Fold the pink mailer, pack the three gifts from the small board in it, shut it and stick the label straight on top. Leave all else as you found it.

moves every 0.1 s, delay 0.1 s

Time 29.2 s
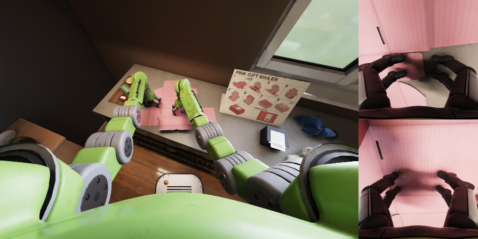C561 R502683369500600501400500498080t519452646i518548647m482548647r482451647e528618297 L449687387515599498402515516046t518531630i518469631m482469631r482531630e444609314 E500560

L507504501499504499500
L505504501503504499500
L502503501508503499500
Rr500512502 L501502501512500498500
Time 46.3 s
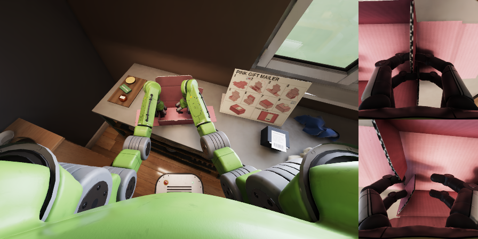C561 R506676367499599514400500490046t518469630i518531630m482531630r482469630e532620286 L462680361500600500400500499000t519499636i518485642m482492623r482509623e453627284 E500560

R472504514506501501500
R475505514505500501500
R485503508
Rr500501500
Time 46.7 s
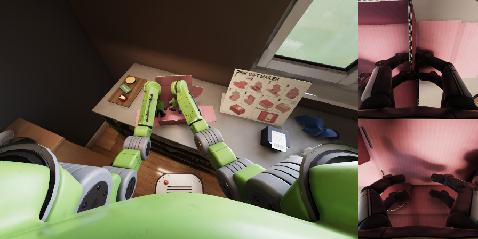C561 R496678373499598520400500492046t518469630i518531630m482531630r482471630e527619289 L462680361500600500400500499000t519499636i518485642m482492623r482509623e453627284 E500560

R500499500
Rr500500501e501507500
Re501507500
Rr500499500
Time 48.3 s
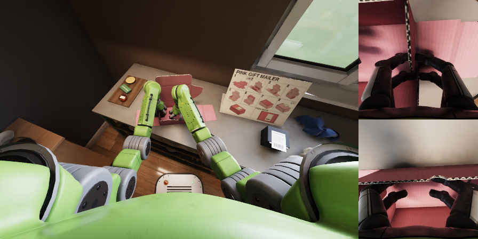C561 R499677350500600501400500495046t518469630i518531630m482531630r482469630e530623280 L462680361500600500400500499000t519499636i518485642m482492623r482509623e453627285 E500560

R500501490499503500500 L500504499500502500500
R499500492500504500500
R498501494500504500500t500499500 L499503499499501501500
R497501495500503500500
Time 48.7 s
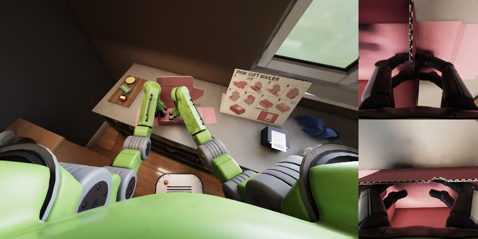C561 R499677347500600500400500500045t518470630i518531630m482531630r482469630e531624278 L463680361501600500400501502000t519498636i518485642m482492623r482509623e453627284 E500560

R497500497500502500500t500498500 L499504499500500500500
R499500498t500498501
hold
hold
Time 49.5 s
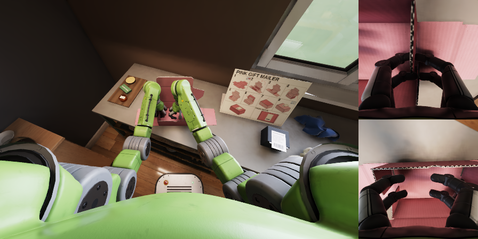C561 R502664349499600500400499501047t518468631i518531630m482531630r482469630e532618279 L463680361501600500400501503000t519499636i518485642m482492623r482509623e453627284 E500560

R548490507499497504500 L500505499
R559497507499497505500t500501500 L500506499
R563504506500496505500 L500507499
R564509507500496505500 L500508499
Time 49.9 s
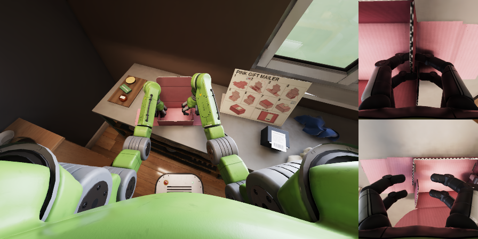C561 R525662352491600499401491495046t518469631i518531630m482531630r482469630e542618279 L462681361501600501400501503000t519499636i518485642m482492623r482509623e453627285 E500560

R565516507500496505500 L500509499
R564522507499497505500 L500510499
R555525506499497504500
R543524505500497504500
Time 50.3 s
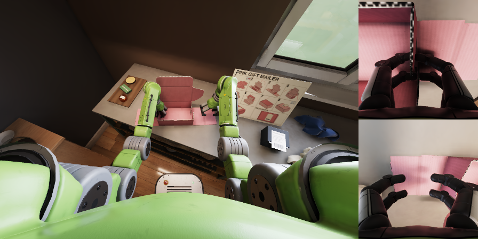C561 R552671355482598497402482490046t518469631i518531630m482531630r482469630e552620281 L462682361501600501400501503000t519498636i518485642m482492623r482509623e453627285 E500560

R525522503501497503500
R510519501
R501517500500500500500
R499515500500500500500
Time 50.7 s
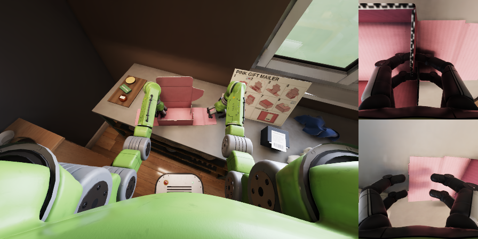C561 R559679356479598497403479487046t518469631i518531630m482531630r482469630e555621283 L462682361501600501400501503000t519498636i518485642m482492623r482509623e453627284 E500560

R499508500
hold
R499500499
hold
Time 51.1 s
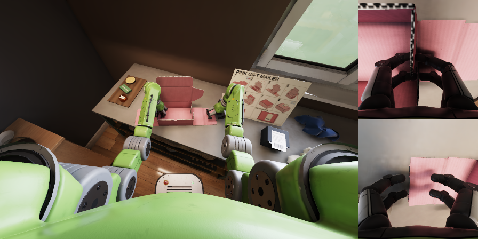C561 R559682356479598497403479487046t518469631i518531630m482531630r482469630e555623283 L462682361501600501400501503000t519498636i518485642m482492623r482509623e453627284 E500560

hold
hold
hold
R499499500
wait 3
R499505504 L499508498
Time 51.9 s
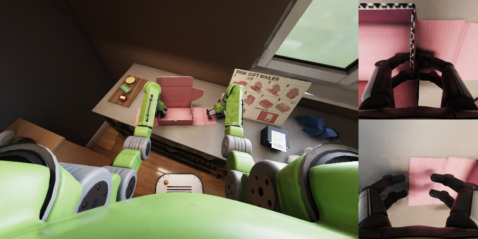C561 R558682356479598497403479487046t518469631i518531630m482531630r482469630e555623283 L462682361501600501400501503000t519498636i518485642m482492623r482509623e453627285 E500560

R498509507500498500500 L499510498
R498509505499494500500 L499511498
R498507501498492499500 L499512497
R496504501498495499500
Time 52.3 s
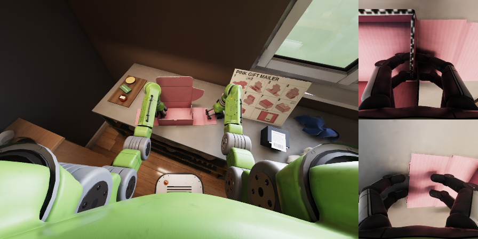C561 R558685358480598494404479481046t518469631i518531630m482531630r482469630e555622286 L462683361501600501400501503000t519498635i518485642m482492623r482509623e453628284 E500560

R494501502 Lt500498502
R493500501501499500500r500500501 Lt499495500
R494500499503498501500 Lt499492498
R496500499505499502500 Lt499488493
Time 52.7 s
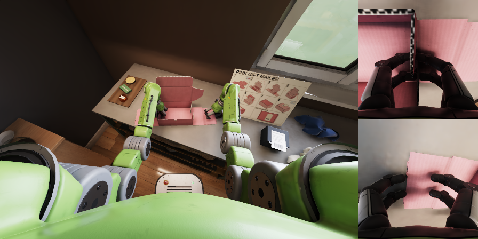C561 R556685359480598495405480478046t518469631i518531630m482531630r482465631e554622286 L462683361501600501400501502000t518499638i518485642m482492623r482509623e452628285 E500560

R497500499508501502500r500505500 Lt500487491
R497499500510502501500r500506500 L500509497t500488492
R497499500509503501500r500507499 Lt501489492
R496499501506506502500r500508498
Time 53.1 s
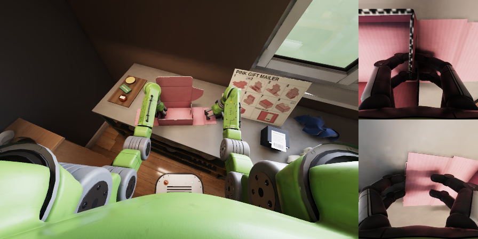C561 R556685359479598506404481478046t518469631i518531630m482531630r482465632e554626280 L462683361501600501400501502000t518497637i518484642m482492623r482509623e452628285 E500560

R496500502503510502500r500509498
R496500503502512502500r500510498
R496500503501513501500t500501500i500497499m500497499r500506499
R496500503499513501500t500504499i500493498m500493498r500508498
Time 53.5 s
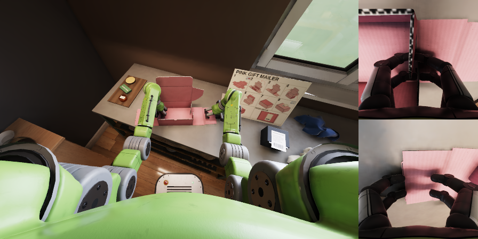C561 R555685360479597514402480492047t518468631i518531630m482531630r482468632e553628277 L462683361501600501400501502000t519497637i518483642m482492623r482509623e452628285 E500560

R497501503498513502500t500508498i500489497m500490497r500510497
R497500503497514502500t500505500i500496499m500496499r500504499
R497500503496514502500t500504500r500501500
R496500503492510502500i500503501m500502501
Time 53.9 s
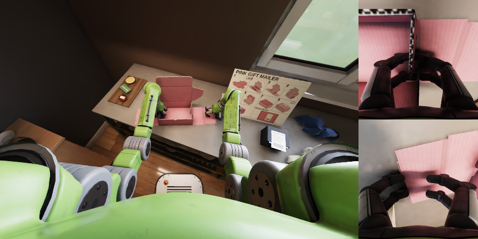C561 R556684362481597514403479515040t518467631i518523628m482523628r482473631e553628278 L462683361501600501400501502000t519497637i518483642m482492623r482509623e452628285 E500560

R497500502487506502500t500502499i500508502m500508502r500496500
R497499502485505502500t500503499i500507502m500507502
R497499502484505502500t500504499
R498499501484504502500t500506499
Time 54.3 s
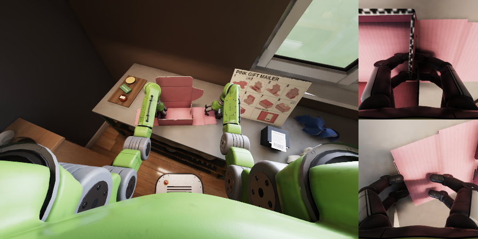C561 R556685362478598495405480526050t518465632i518530630m482530630r482469631e555621290 L462683361501600501400501502000t519497637i518483642m482492623r482509623e452628284 E500560

R498498501485503502500t500507498
R497498501485502502500t500508498
R496498500485501502500
R495498498490496502500t500508497
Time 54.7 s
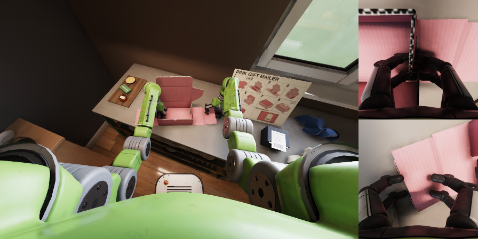C561 R556684362476594477407484532049t518466632i518531631m482531630r482469630e557614300 L462683361501600501400501502000t519497637i518483642m482492623r482509623e452628284 E500560

R495499496496490502500t501509497e499484514
R494499495498486502500m500501502
R493499495499485502500t501508497
R494500494500485503500t500507498
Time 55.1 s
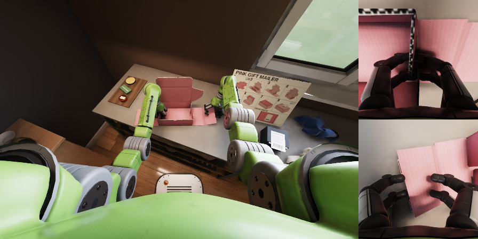C561 R555684361478592466403482515046t519469630i518531631m482531631r482469631e557607308 L462684361501600501400501502000t519497636i518483642m482492623r482509623e452628284 E500560

R495500494501484503500
R495500494501484503500
R495499495502484503500e495505497
R496500495504486503500m500499499e496512489
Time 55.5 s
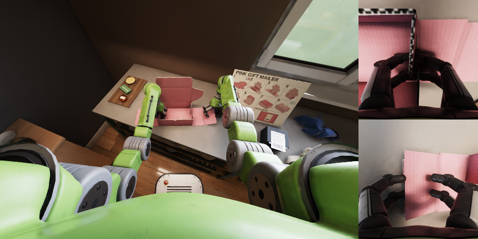C561 R555684359482592464403477490044t519471629i518531631m482532631r482469631e555606308 L462684361501600501400501502000t519497636i518483642m482492623r482509623e452628284 E500560

R498501495507488503500t499504500e497513483 Le501502500
R499501495508489503500
R500501495509490503500
R499501495512490503500t500502500
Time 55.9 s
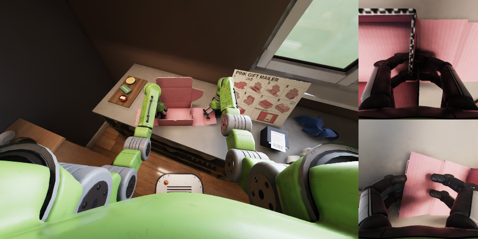C561 R555685357484595472407476471042t518473629i518531631m482531630r482468631e555612300 L462684361501600501400501502000t519497636i518483642m482492623r482509623e453628284 E500560

R498500495514489503500
R497500495515489504500t500500501r500502499
R497500496514491504500t500499501
R496500499508501502500t500498501r500501500
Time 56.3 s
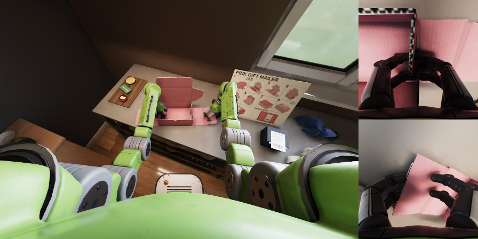C561 R555685356482598488414479454042t518473630i518531631m482531630r482468631e554618290 L462684361501600501400501502000t519497636i518483642m482492623r482509623e453628284 E500560

R493500503502512501500t500497500
R491501505500517500500t500497500
R492501504499516500500
R494501502499510500500r500502500
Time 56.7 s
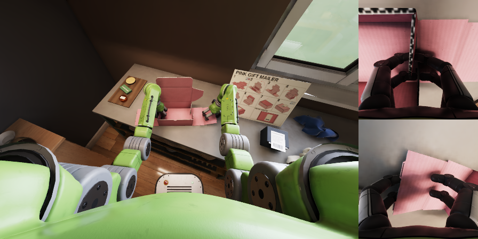C561 R552685358480598495407480468045t518470630i518531631m482531630r482468631e553622285 L462684361501600501400501502000t519497636i518483642m482492623r482509623e453628285 E500560

hold
hold
Rr500503499
R499499500500501500500
R496500501500507500500
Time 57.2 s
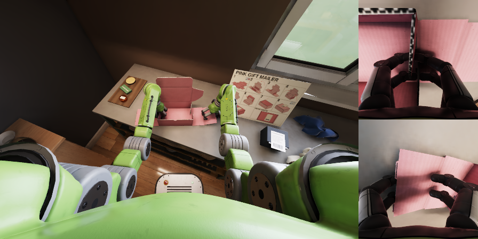C561 R551685358480598496406479474046t518469630i518531631m482531630r482468631e553622285 L462684361501600501400501502000t519497636i518483642m482492623r482509623e453628285 E500560

R492500503499513500500
R491501504499516500500r500502500
R491500504500516500500
R494500502500510500500
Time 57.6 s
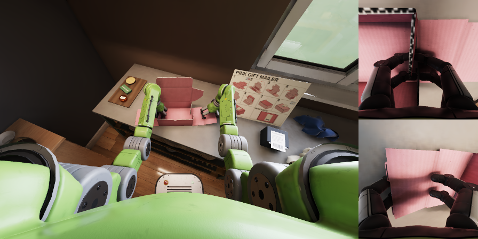C561 R549686360479598498403479491046t518469630i518531631m482531630r482469630e552623284 L462684361501600501400501502000t519497636i518483642m482492623r482509623e453628285 E500560

hold
hold
hold
R489494501 L500507498
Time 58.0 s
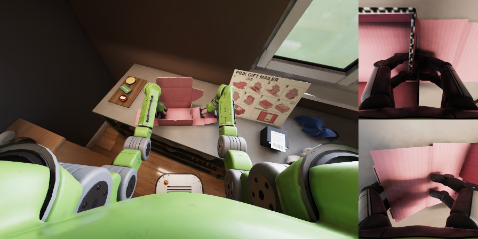C561 R547686360479598500402479499046t518469630i518531631m482531630r482470630e552624284 L462684361501600501400501502000t519497636i518483642m482492623r482509623e453628285 E500560

R479489501 L499506499
R478487501r500500501 L499504500
R480486500 L499503501
R478480499 L499502502500500500500
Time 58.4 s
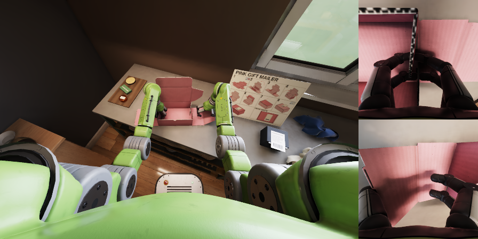C561 R540680361479598500402479499049t518466631i518531631m482531630r482467632e549623284 L462684362500600500400500502000t519497637i518483642m482493623r482509623e452628285 E500560

R476474498t501504500 L500501502
R473470497r500504498
R470469496t501504500
R466472496r500504498
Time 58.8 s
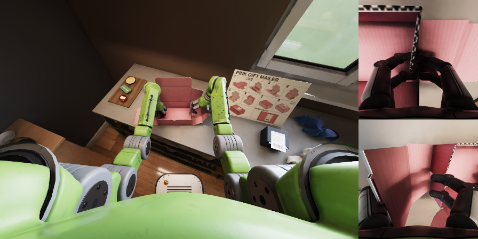C561 R529668360479598500402479499046t519469631i518531631m482531630r482469631e545620283 L462683362501600501400501502000t519497637i518483642m482492624r482509624e453628285 E500560

R463478495
R459485495
R458492495
R458499496t499500499r500501500
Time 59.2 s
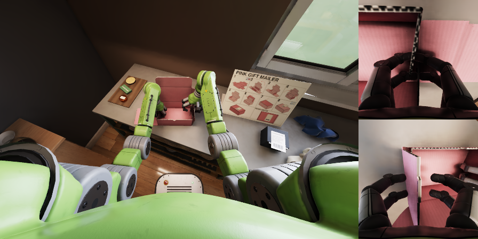C561 R515662358479598500402479499045t519470631i518531631m482531630r482470630e541618284 L462684362501600501400501503000t519497637i518483642m482492624r482509624e453628285 E500560

R459505496
R474506497
R489504497
Rt500499500r500501501
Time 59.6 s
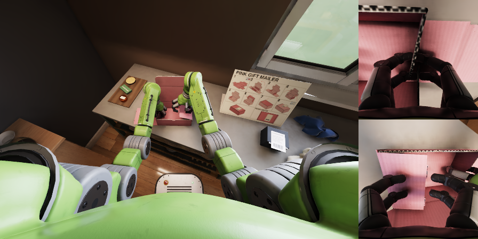C561 R502663357480598500402480499045t518470630i518531631m482531630r482470630e535619285 L462683362501600501400501503000t519497637i518483642m482492624r482509624e453628285 E500560

Rt500499501
R503499499t500497502i500502501m500502502r500498503
R510492498t500494507i500507509m500508509r500494510e504493499 L501501499e501501501
R518485498500501500500t500487513i500510513m500511513r500485517 L500501499e500503503
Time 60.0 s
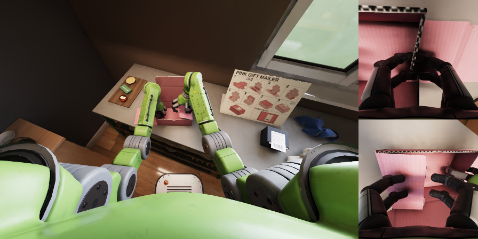C561 R503661357479598500402479499051t518467633i518534633m482533633r482469633e536618284 L462684362501600501400501503000t519497637i518483642m482492624r482509624e453628285 E500560

R522481497500502500500t500491511i500508511r500485515e504496500 L500501499e500501502
R522481496499502500500r500488509 L499501499500500500500
R523482497t500499502r500495504 L499500499
R524484498r500502500e509486499 L499500499e500501501
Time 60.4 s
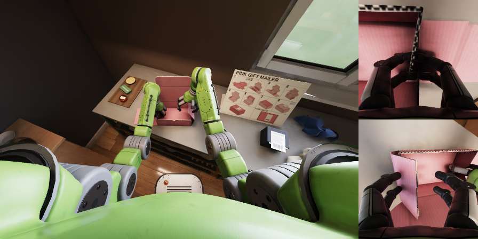C561 R512654356479598500402479502069t518458644i518542644m482542643r482452648e539616283 L461684362501600500400501503000t519497637i518483642m482492624r482509624e452628285 E500560

R525485499500501500500t500501499r500505497 L499500499
R528486498t500501499r500506496 L498500499
R538488498 L497499499
R547490498499500499500 L497499499
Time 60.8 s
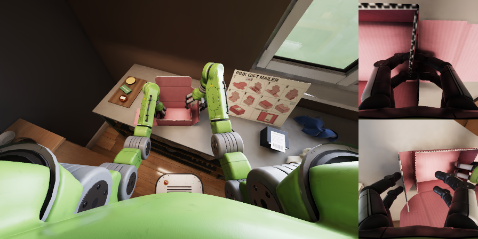C561 R523649355479598501402479502068t518458644i518542644m482542644r482458645e542612282 L461684362501600500400501503000t519497637i518483642m482492624r482509624e452629285 E500560

R544494497499500498500r500500499 L498499500
R535498497
R529499497500500498500 L498499500
R528500497500500498500
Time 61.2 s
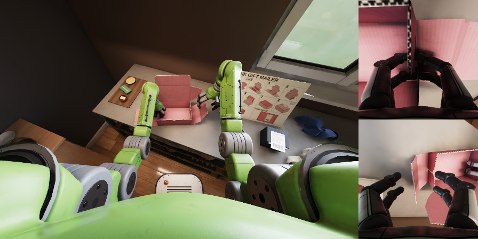C561 R542647354480598500402480503068t518458643i518542644m482542644r482458644e549609281 L459683362501600500400501503000t519496637i518483642m482492624r482509624e452629285 E500560

R529502497500500497500
R529504497500500497500
R529505497500500497500
R529508497500500496500
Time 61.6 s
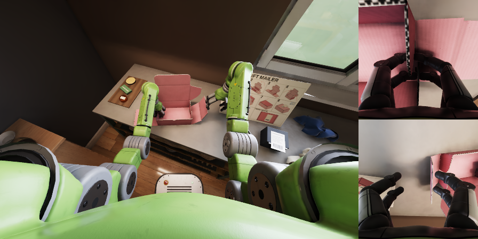C561 R553648354483599500401483503068t518458643i518542644m482542644r482458644e552608280 L459683362501600500400501503000t519496637i518483642m482492624r482509624e452629285 E500560

R527522497500500495500e505509500
R520537498500500494500e502516496
R502539499500500495500e497521496 Le500498500
R485531499500500497500e492518496
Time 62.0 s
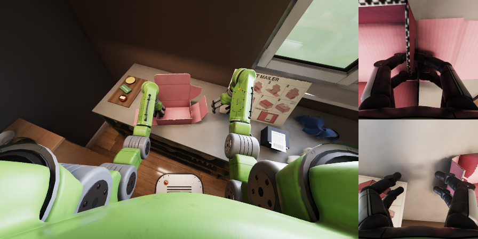C561 R562660353490600499400490503068t518458643i518542644m482542644r482458644e554613279 L459682362501600500400501503000t519496637i518483642m482492624r482509624e452628285 E500560

R475515499501500499500
R471501499501500502500
R470493500501500503500
R470493500500500504500
